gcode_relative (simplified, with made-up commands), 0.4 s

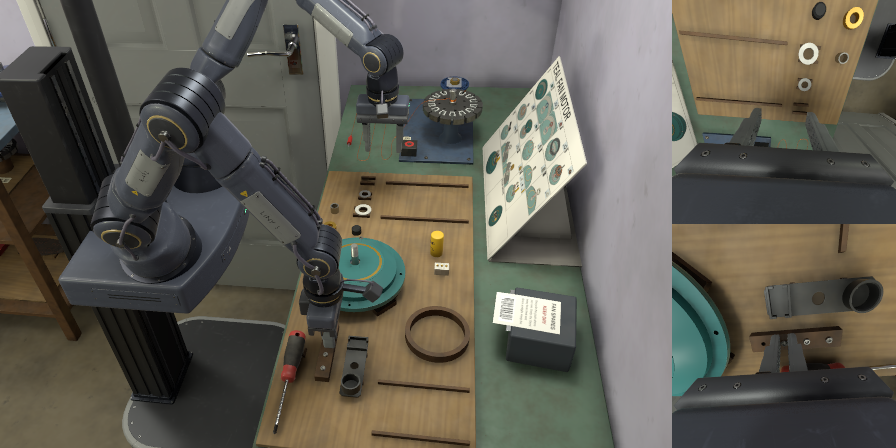R 426 -276 36, 0 1 -100, 0 -100 -1, 10. L 484 193 147, 0 0 -100, -100 0 0, 60. Base. Camera 605 -986 958, -15 74 -66, 99 15 -6

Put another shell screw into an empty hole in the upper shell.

T1 G91 G1 X0.3 Y0.5 Z13.2 A0.0 B0.0 C0.0 S0.0
